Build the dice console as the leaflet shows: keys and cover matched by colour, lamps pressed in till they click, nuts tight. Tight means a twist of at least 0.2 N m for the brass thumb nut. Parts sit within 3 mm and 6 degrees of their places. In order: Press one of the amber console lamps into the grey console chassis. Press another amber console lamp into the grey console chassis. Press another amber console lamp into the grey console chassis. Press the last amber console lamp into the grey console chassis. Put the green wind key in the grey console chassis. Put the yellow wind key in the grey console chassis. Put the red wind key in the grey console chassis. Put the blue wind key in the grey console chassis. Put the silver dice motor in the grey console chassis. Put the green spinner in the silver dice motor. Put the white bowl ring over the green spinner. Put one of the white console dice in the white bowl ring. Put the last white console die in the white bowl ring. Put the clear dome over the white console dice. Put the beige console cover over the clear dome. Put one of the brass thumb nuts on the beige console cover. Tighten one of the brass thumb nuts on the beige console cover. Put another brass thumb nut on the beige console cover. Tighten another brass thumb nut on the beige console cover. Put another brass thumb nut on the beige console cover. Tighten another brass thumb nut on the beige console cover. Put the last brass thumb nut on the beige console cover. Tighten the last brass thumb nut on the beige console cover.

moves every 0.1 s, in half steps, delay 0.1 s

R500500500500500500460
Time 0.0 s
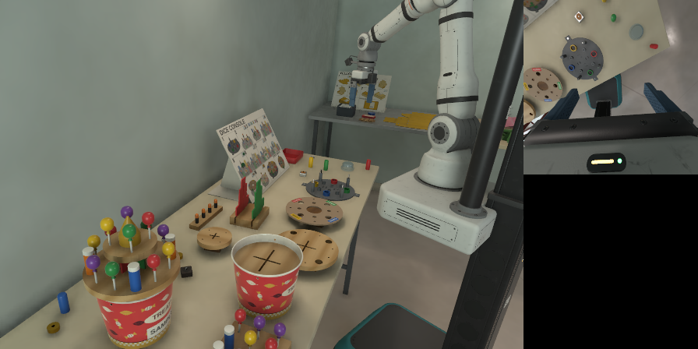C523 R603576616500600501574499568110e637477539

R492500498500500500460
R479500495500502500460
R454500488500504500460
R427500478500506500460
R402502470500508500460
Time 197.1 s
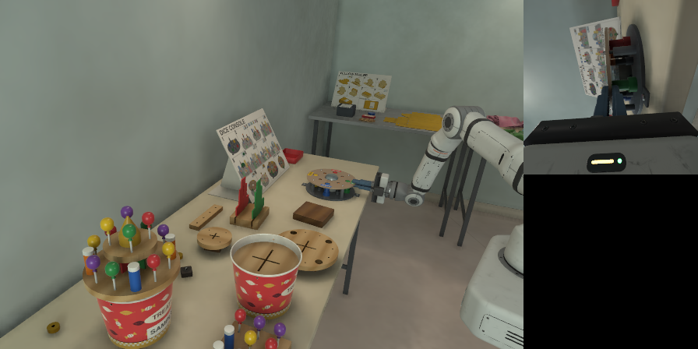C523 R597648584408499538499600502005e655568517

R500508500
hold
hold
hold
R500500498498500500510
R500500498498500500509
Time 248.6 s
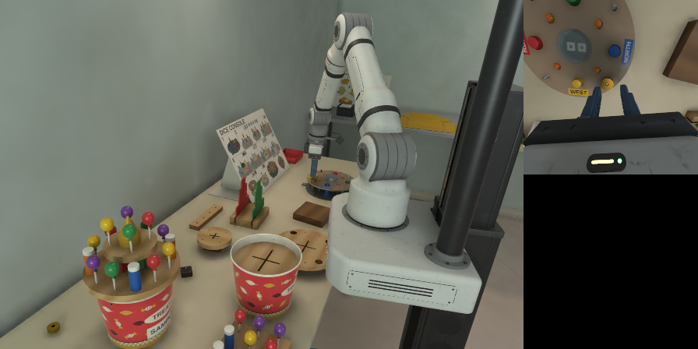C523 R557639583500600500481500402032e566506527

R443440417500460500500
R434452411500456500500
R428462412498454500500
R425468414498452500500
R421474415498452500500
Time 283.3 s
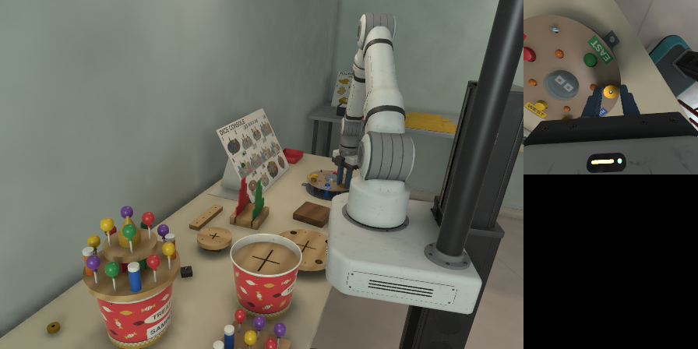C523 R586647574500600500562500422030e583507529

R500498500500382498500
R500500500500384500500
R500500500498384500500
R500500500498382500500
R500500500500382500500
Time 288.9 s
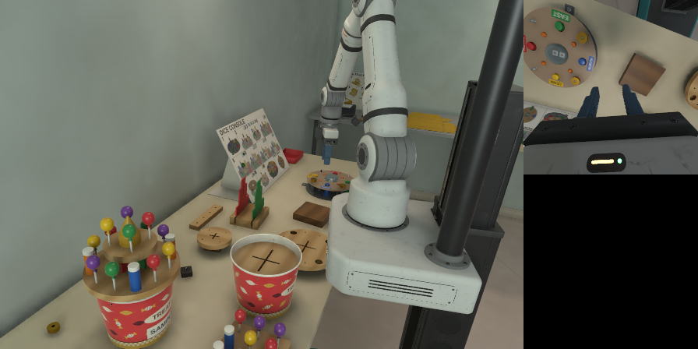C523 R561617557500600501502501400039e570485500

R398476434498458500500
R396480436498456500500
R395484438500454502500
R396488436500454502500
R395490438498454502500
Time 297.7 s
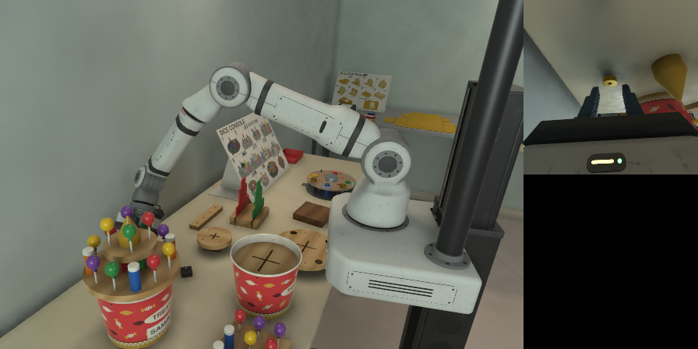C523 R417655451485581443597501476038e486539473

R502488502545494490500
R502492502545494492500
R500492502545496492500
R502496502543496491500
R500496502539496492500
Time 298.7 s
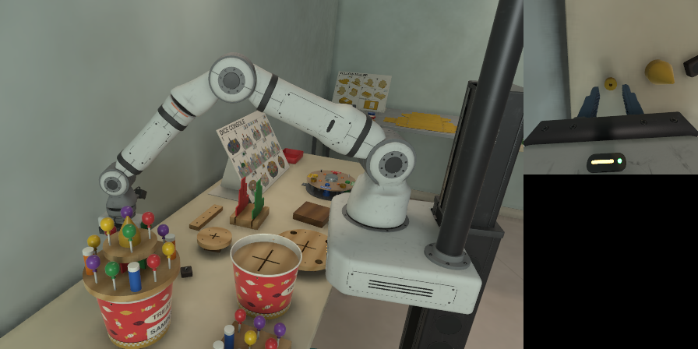C523 R417652452500600500599500483038e487532453

hold
hold
hold
R500514500
R500528500
R500536500
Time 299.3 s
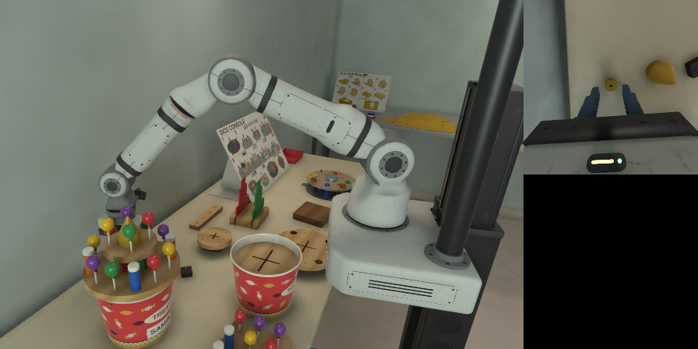C523 R417654452500600500599500483038e486533452

R500534500
R502520498
hold
R500498500
hold
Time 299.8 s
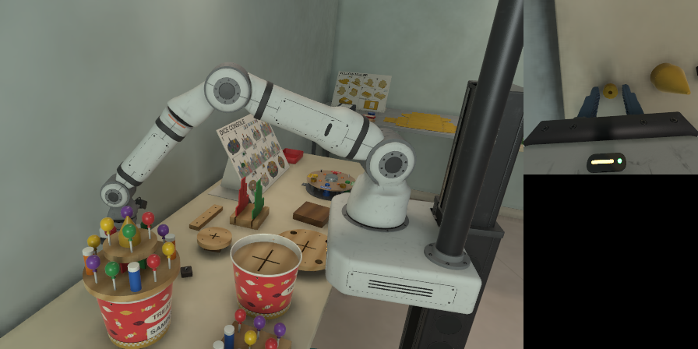C523 R417660452500600500599500483038e485537452

R500500500500500500462
hold
hold
hold
hold
hold
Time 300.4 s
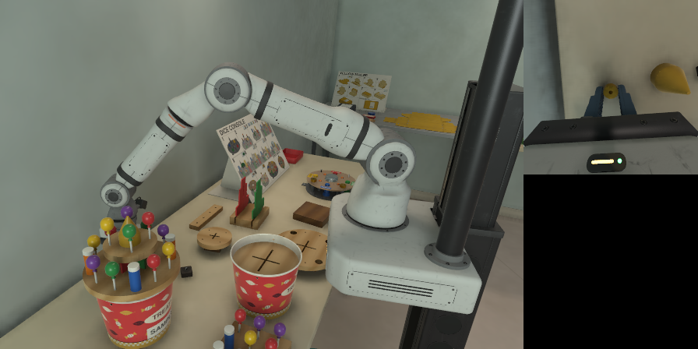C523 R417660452500600500599500483024e484537452

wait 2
R500482502
R502462502
R510436508500496500500
R521418517500490500500
R538404531500482500500
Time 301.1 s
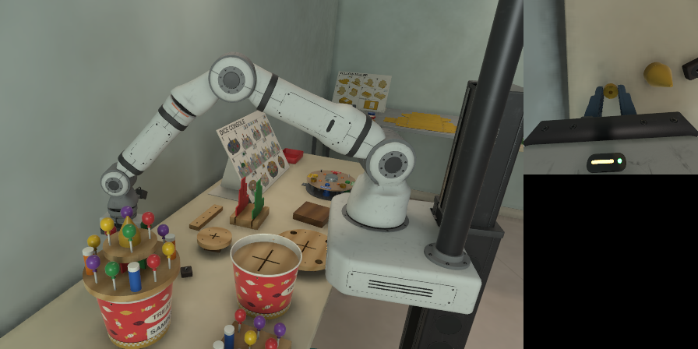C523 R418650453499600500599501485024e487531453

R555404547500476500500
R569416558500468498500
R577430567500462498500
R585444570500460498500
R588452575500460498500
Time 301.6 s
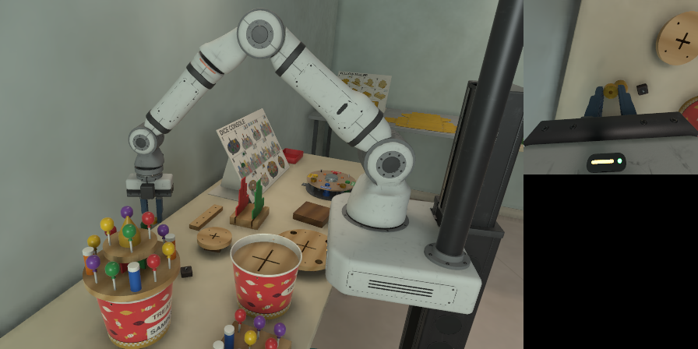C523 R435628467499600500599501513024e502509459

R589462577500458498500
R589470579500456498500
R589476579500456498500
R589478579500456498500
R591482580500456498500
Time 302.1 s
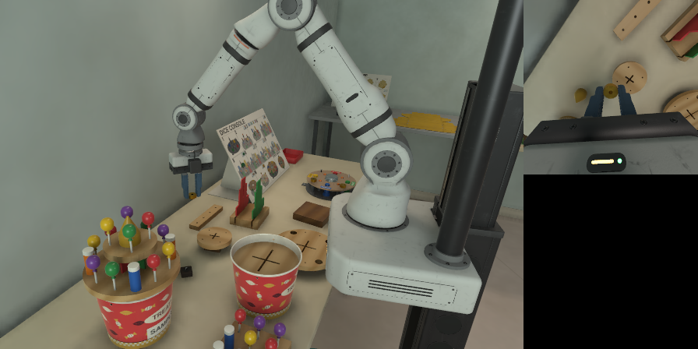C523 R458620487500600500587500549024e518495469

R590486582500456500500
R590490584500456500500
R590492584502456498500
R590494582502458498500
R588494581502458498500
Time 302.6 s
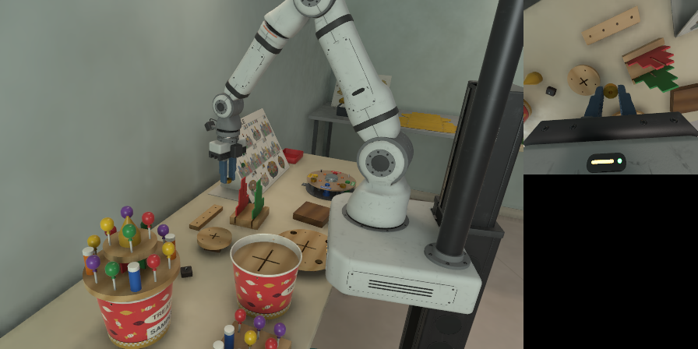C523 R482617509500600500561500579024e533488478

R590496584500456498500
R590500584500456498500
R592502582500458498500
R593502580502458498500
R595504579502458500500
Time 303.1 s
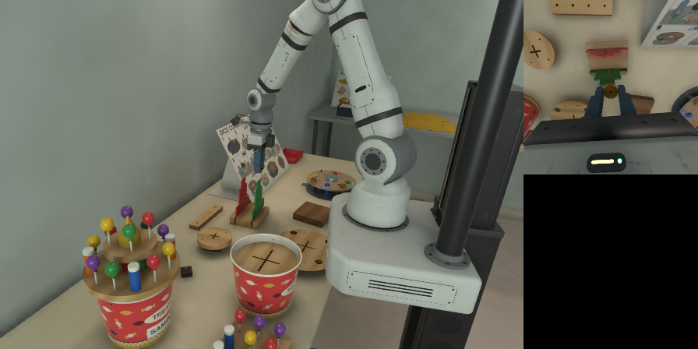C523 R506616530500600500526500597024e545485487

R595506579502458500500
R595506579500458498500
R596508577500456498500
R596510575500456498500
R598512575502458498500
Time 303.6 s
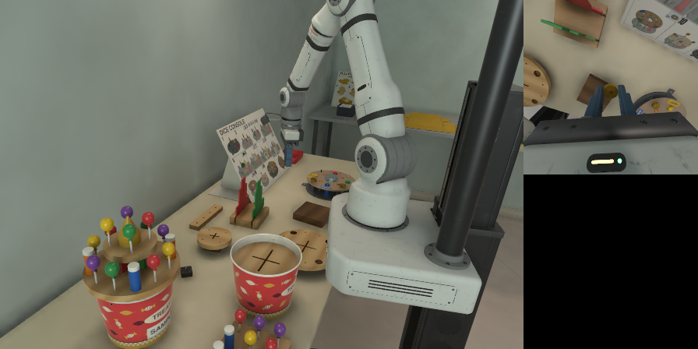C523 R531618550500600500487500599024e555486496

R598512575502458498500
R598514575500456498500
R596516575500456498500
R596520575500456500500
R596522575502456500500
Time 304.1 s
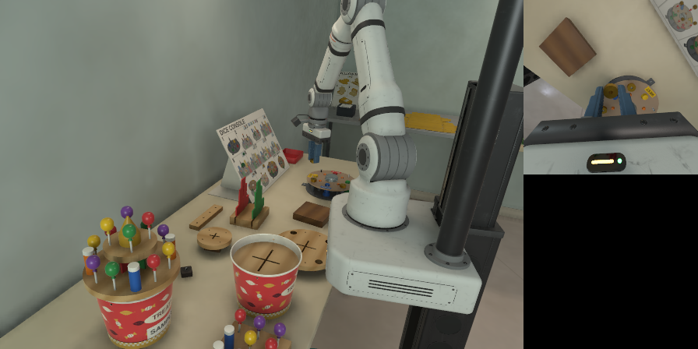C523 R556621569500600500450500587024e566491508

R596524575502456498500
R594528574502458498500
R592532574500458498500
R592538574500458500500
R589546571500458500500
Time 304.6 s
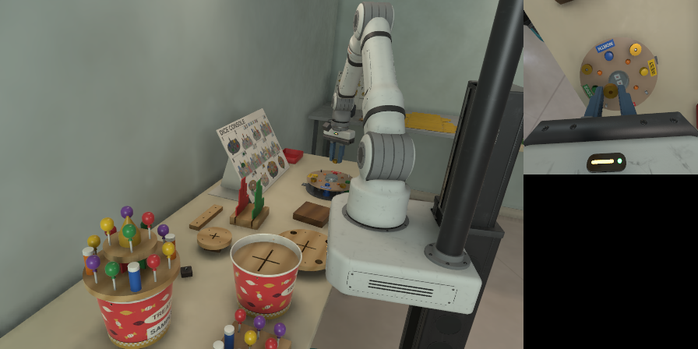C523 R581628588500600500420500561024e578501522

R576554562502464498500
R558558550502472498500
R536552531502484498500
R517540514500492500500
R505520505
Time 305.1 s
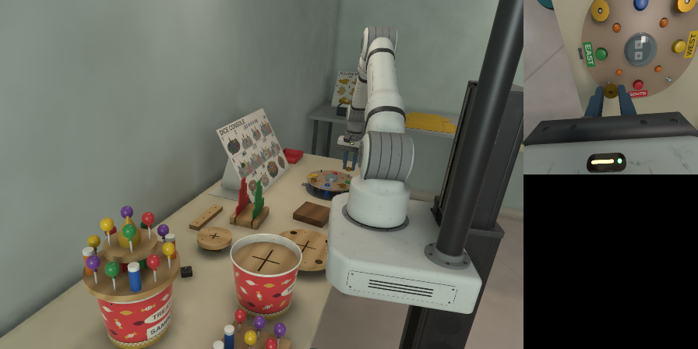C523 R597642600500600501408500539024e588516535

hold
hold
hold
R500502500
R502504498
R502504498
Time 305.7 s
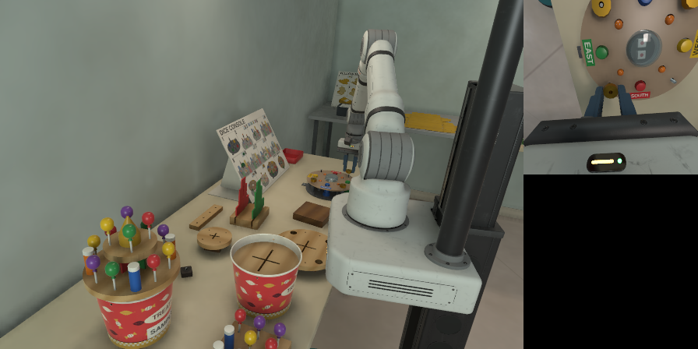C523 R597643601500600500408500538024e588518536

R502504498
R500504500
R500504500
R500506500
R500508500
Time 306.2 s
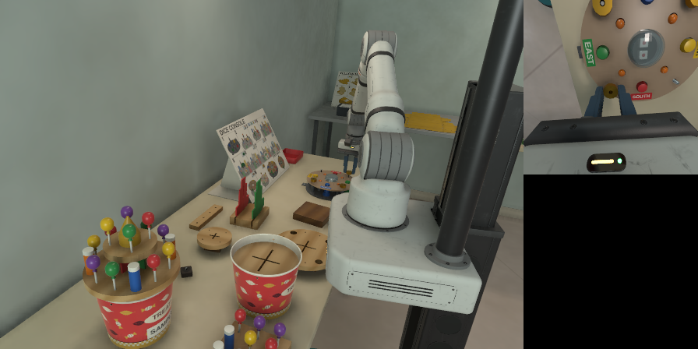C523 R598645601500600501408500538024e589519537

R500510500
R500510500
R500510500
R500506500
hold
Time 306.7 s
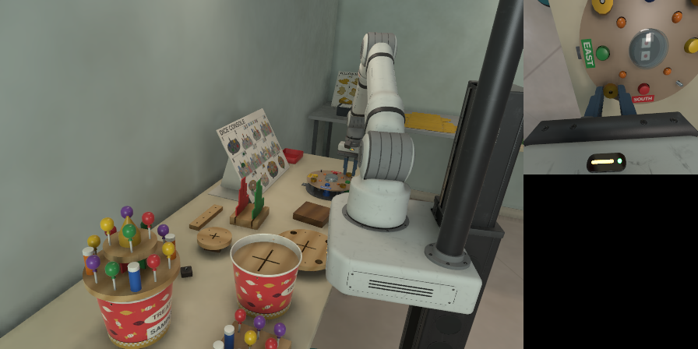C523 R598647601500600501408500538024e589520538

hold
R498506500500550500500
R498506500500598500500
R498506500500620500500
R498504500500622500500
R498504500500624500500
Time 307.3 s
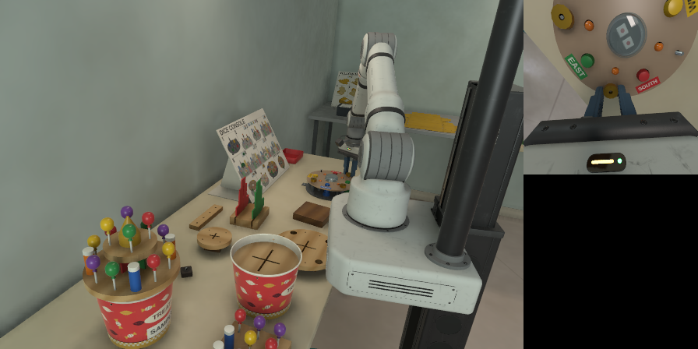C523 R598647601500600501442500581024e589520538

R498504500500624500500
R498504500500622500500
R498504500500622500500
R498504500500622500500
R498504502500624500500
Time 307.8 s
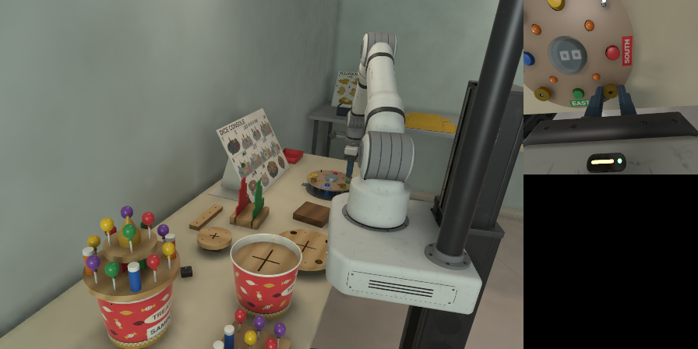C523 R598647600501600501547499588024e589520538

R498504502500624500500
R498504502500622500500
R498504502500622500500
R498504502500624500500
R498502502500624500500
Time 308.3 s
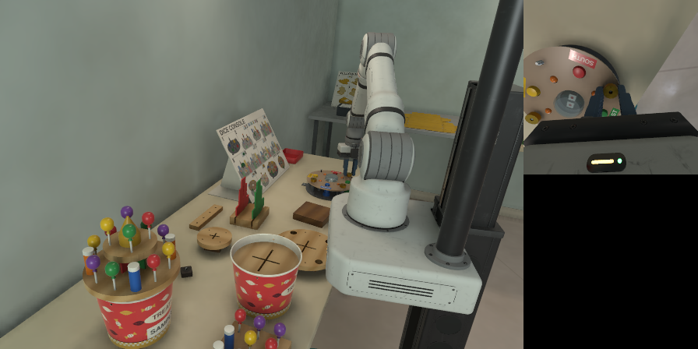C523 R598647600501600500600499498024e589520538

R498502502500622500500
R498502500500622500500
R498502500500624500500
R498502500500624500500
R498502500500622500500
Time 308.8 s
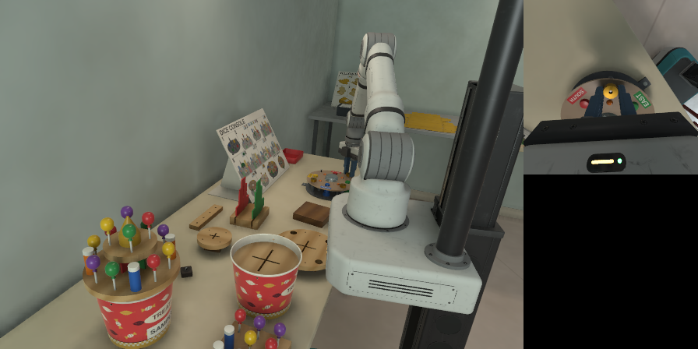C523 R598647600500600500542500409024e589520538

R498502500500622500500
R498502500500622500500
R498502500500624500500
R498502500500624500500
R498502498500622500500
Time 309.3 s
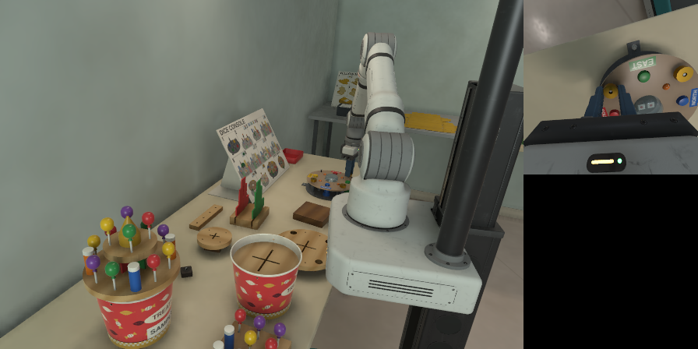C523 R598647601500600500438500422024e589520538

R498502498500614500500
R498502498500574500500
hold
R498500498500506500500
hold
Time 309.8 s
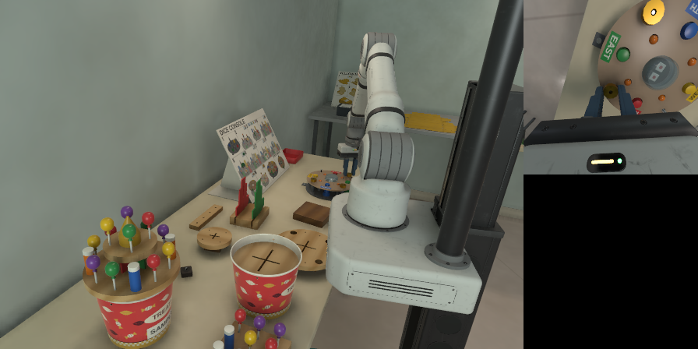C523 R598647601500600501401500487024e589520538

hold
R497502497500500500510
R497502497500500500506
hold
R500498500
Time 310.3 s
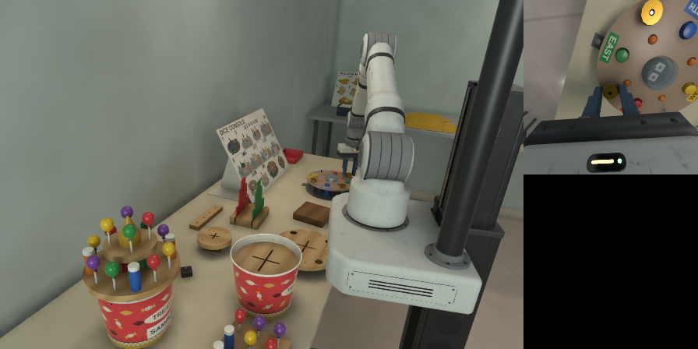C523 R597647600500600501401500488034e589520538

R502498500500492500500
R500500500500452500500
R500500500500410500500
R500500500500388500500
R500500500500384500500
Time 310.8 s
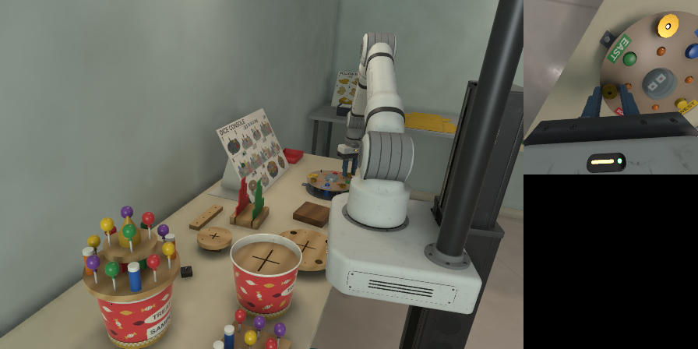C523 R597647600500600501410500456030e589520538

R500500500500384500500
R500500500500384500500
R500500500500384500500
R500500500500384500500
R500500500500384500500
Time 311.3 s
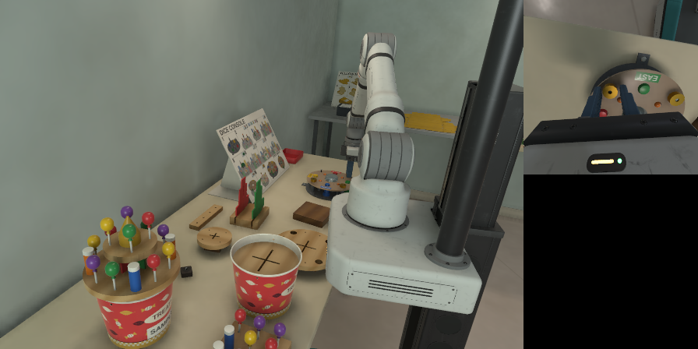C523 R597647600500600500494500400030e589520538

R500500500500386500500
R500500500500386500500
R500498500500384500500
R500498500500384500500
R500500500500384500500
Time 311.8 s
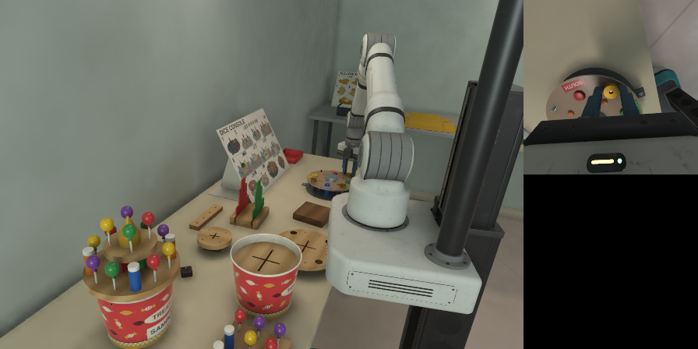C523 R597647600500600500584500446030e589520538

R500500500500384500500
R500500500500384500500
R500500500500384500500
R500500500500384500500
R500500500500384500500
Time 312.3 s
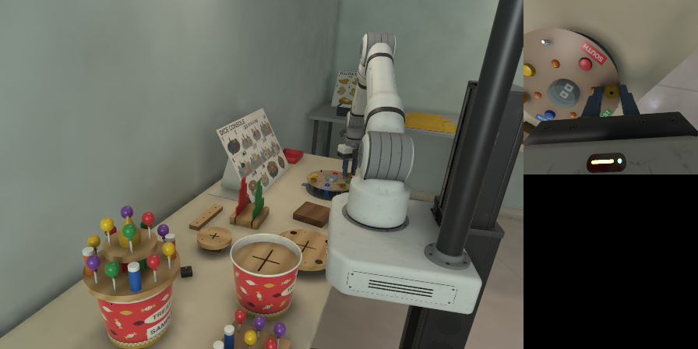C523 R597647600500600500588500547030e589520538

R500498500500384500500
R500500500500384500500
R500500500500384500500
R500500500500384500500
R500498500500386500500
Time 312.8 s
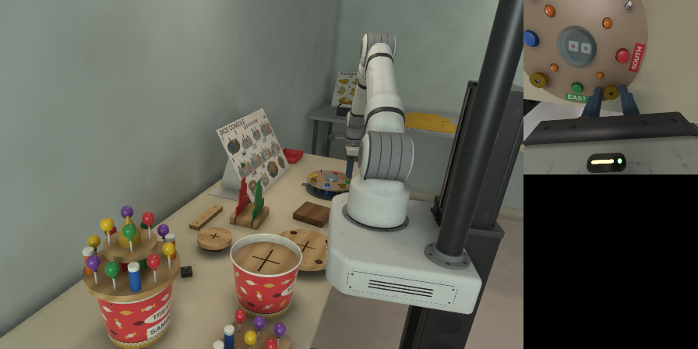C523 R597647600501600500503500600030e589520538

R500500500502386500500
R500500500502392500470
R500500500500430500500
hold
R500500500500496500500
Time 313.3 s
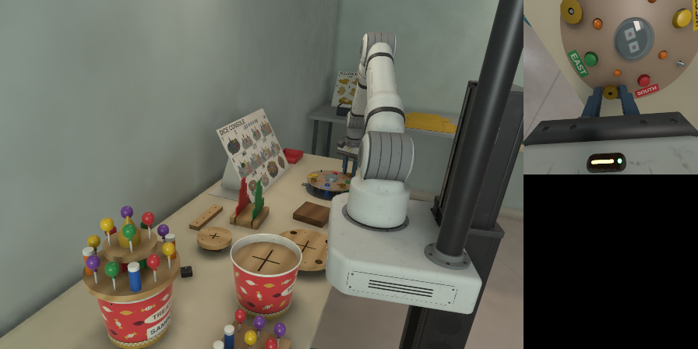C523 R597647600500600501422500563027e589520538

hold
hold
R500500502500508500500
R500500502500548500500
R500500502500590500500
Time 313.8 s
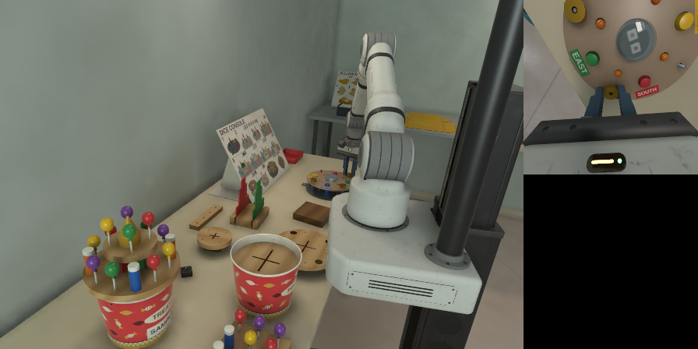C523 R598647600501600501424500565024e589520538

R500500500500612500500
R500500500500616500500
R500500500500616500500
R500500500500616500500
R500500500500616500500
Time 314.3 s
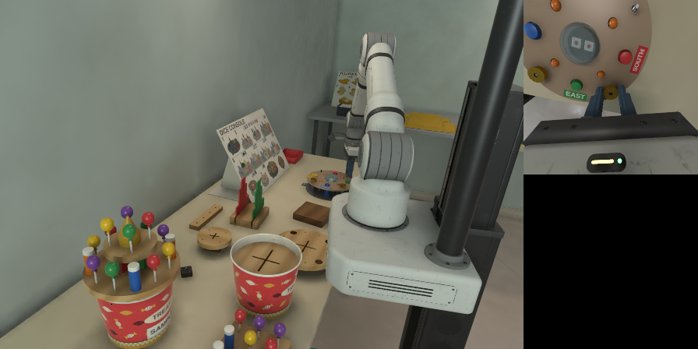C523 R597647600501600500515499599024e589520538

R500500498500616500500
R500500498500616500500
R498500498500616500500
R498500498500616500500
R498500498500616500500
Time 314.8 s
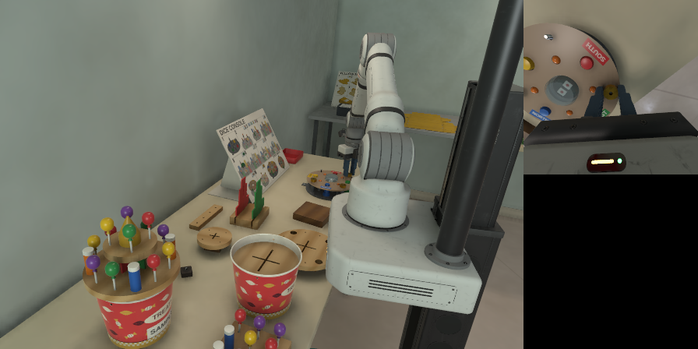C523 R598647601501600500594499535024e589520538

R498500498498616500500
R497500497498616500500
R497500497500616500500
R497500497500616500500
R497500497500616500500
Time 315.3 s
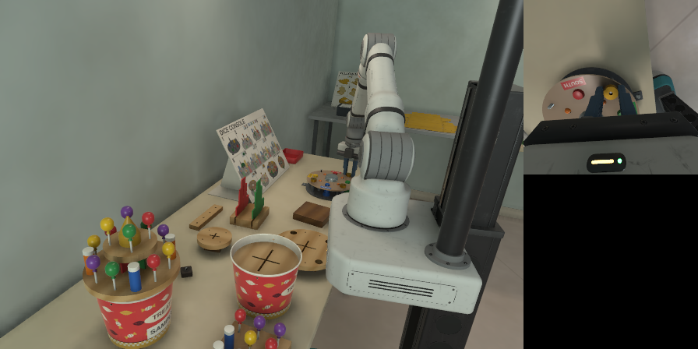C523 R598647601501600500577500436024e589521538

R497500497500616500500
R495500497500616502500
R494500499500614502500
R494500499500614500500
R494500499500616500500
